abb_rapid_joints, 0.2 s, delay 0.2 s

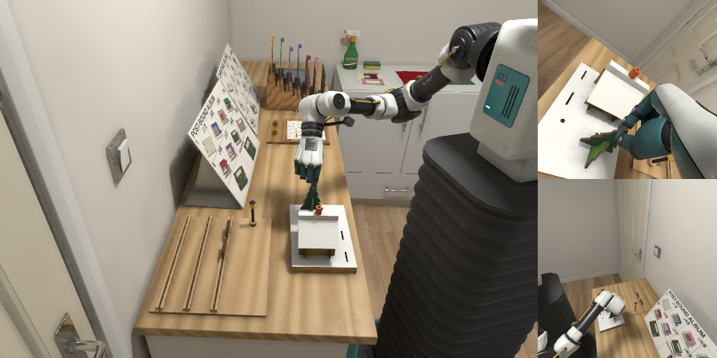R joints -4 42 119 76 -77 -46, 372 -251 140, 5 11 -99, 38 92 12, 0, tips 17 38 124, 18 52 126, 6 45 63, -10 43 56, -22 42 51. Torso joints 457. Base. Camera 730 614 810, -21 -79 -57, -97 25 0
MoveAbsJ [-3.6,42.3,118.9,75.9,-76.8,-46.2], vmax, fine, tool0;
g_MoveTo 0.0;
Set_thumb [17.0,38.1,124.2];
Set_index [18.3,51.5,125.8];
Set_middle [6.3,44.8,62.6];
Set_ring [-10.5,42.6,55.7];
Set_little [-22.0,41.9,50.9];
Set_torso [456.6];
Set_base [0.0,0.0,0.0];

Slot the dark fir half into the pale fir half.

MoveAbsJ [-3.7,40.5,117.5,74.7,-77.2,-47.8], vmax, fine, tool0;
Set_thumb [20.3,53.0,119.0];
Set_index [19.3,36.9,119.9];
Set_middle [6.3,44.8,62.5];
Set_ring [-10.7,42.8,55.3];
Set_little [-21.2,41.1,50.9];
Set_base [0.0,0.2,0.0];
